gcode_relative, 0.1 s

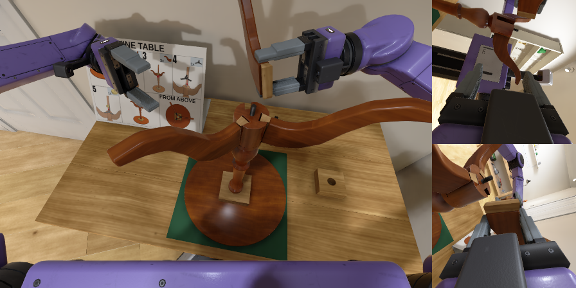R 418 -84 395, -17 97 -15, 18 18 97, 57. L 421 135 362, -66 -75 2, 8 -5 100, 80. Base. Head 0 58. Camera 119 0 639, 53 0 -85, 0 -100 0

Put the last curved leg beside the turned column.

T1 G91 G1 X-6.1 Y6.0 Z3.4 A2.1 B-3.3 C0.0 S46.9
